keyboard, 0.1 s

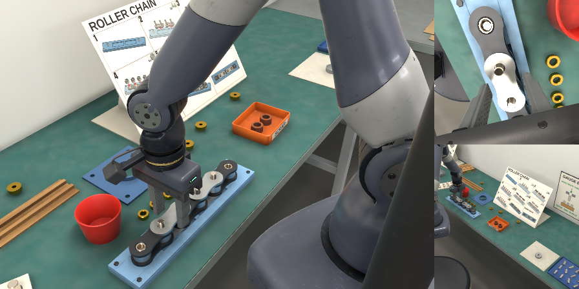R -81 535 506, 1 100 -1, -81 2 59, 44. Base. Camera 593, 0 61 80, 100 0 0

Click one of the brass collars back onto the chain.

> r2
